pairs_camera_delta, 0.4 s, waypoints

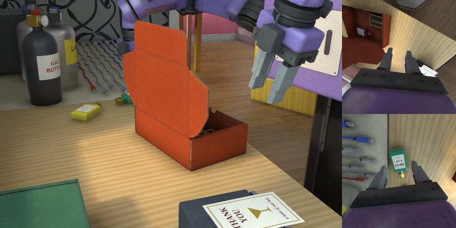R -109 -103 1166, 0 93 36, 60 29 -75, 65. L 162 -43 652, -17 80 58, 52 57 -63, 36. Base. Camera 1119, 0 -93 -36

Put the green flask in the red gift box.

R: position x=+0 y=+45 z=+17 rotation rx=+0.0 ry=+0.5 rz=+0.2 | L: position x=+0 y=+0 z=+0 rotation rx=+0.0 ry=+0.1 rz=+0.0 | base forward=+0 left=+0 turn_left=+0.0
